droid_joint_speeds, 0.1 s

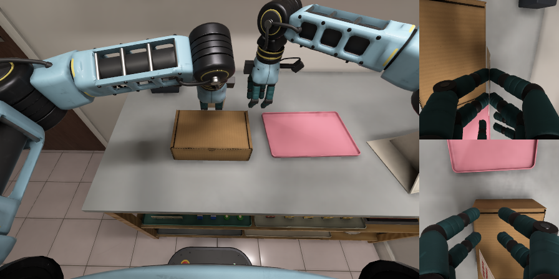R joints 102 29 -99 79 -80 88 49, 543 -136 961, 0 0 -100, -100 1 0, 22, tips 19 -19 131, 19 19 131, -19 19 131, -19 -19 131. L joints 90 19 -83 103 -120 93 82, 515 -1 997, 53 -1 -85, 85 0 53, 0, tips 19 5 129, 19 -5 129, -19 -5 130, -19 5 130. Torso joints 652. Base. Head 1 55. Camera 127 1 1342, 58 1 -82, 1 -100 0

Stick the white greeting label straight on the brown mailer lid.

[0.00, 0.00, 0.00, 0.00, 0.00, 0.00, 0.00, 0.82, 0.000, 0.021, 0.000, 0.000, -0.026, 0.006, 0.000, -0.022, 0.000, 0.000, 0.024, 0.001, -0.08, 0.01, -0.08, 0.00, -0.10, -0.08, 0.03, 1.00, 0.000, 0.000, 0.000, 0.000, 0.000, 0.000, 0.000, 0.000, 0.000, 0.000, 0.000, 0.000, 0.000, 0.000, 0.000, 0.00, 0.00, 0.00]
